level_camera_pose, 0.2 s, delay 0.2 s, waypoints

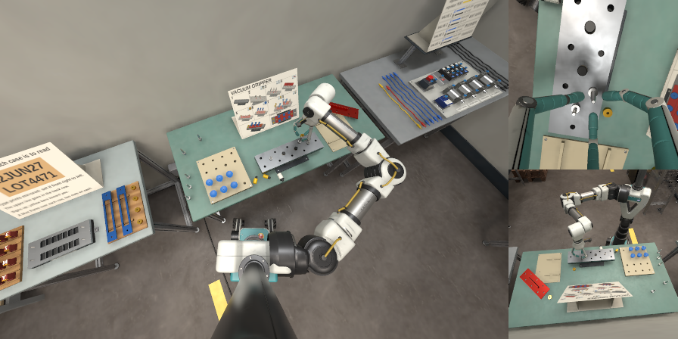R 263 814 511, -1 100 1, -9 -1 100, 32, tips 0 -23 200, 20 11 200, -20 11 200. Base. Camera 957, 0 93 36, 100 0 0
R566703378499600501491499600032t500500500i500500500m500500500 B500500500

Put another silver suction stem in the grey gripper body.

R566695378499600501491499600032t500501500m501500499 B500499500
